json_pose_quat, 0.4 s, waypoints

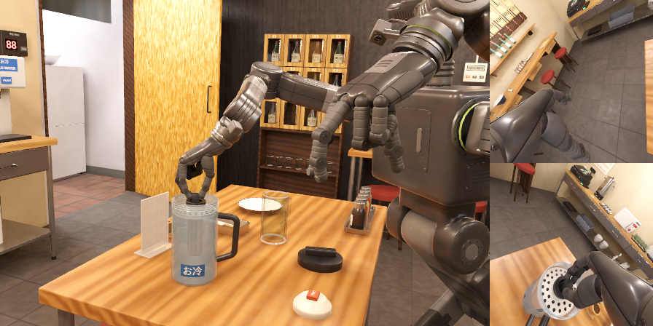R 560 -137 214, 2 1 -100, 97 -26 1, 14, tips 15 32 124, 24 61 126, 6 60 125, -10 43 56, -22 42 51. L 460 380 388, 0 0 -100, -99 -11 0, 96, tips 15 12 123, 23 -106 124, 6 -106 125, -10 -40 66, -21 -39 60. Base. Camera 740 802 483, -30 -93 -20, -95 30 4
{"right": {"position": [0.560, -0.137, 0.214], "rotation": [0.000, 0.793, 0.609, 0.009], "gripper": 0.014, "thumb": [0.015, 0.032, 0.124], "index": [0.024, 0.061, 0.126], "middle": [0.006, 0.060, 0.125], "ring": [-0.010, 0.043, 0.056], "little": [-0.022, 0.042, 0.051]}, "left": {"position": [0.460, 0.380, 0.388], "rotation": [0.001, 0.743, -0.669, -0.003], "gripper": 0.096, "thumb": [0.015, 0.012, 0.123], "index": [0.023, -0.106, 0.124], "middle": [0.006, -0.106, 0.125], "ring": [-0.010, -0.040, 0.066], "little": [-0.021, -0.039, 0.060]}, "base": [0.000, 0.000, 0.000]}

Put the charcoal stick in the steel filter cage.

{"right": {"position": [0.560, -0.137, 0.211], "rotation": [0.000, 0.788, 0.616, 0.009], "gripper": 0.018, "thumb": [0.015, 0.030, 0.125], "index": [0.023, 0.063, 0.126], "middle": [0.006, 0.063, 0.125]}, "left": {"middle": [0.005, -0.106, 0.125], "ring": [-0.010, -0.041, 0.066], "little": [-0.021, -0.039, 0.061]}}
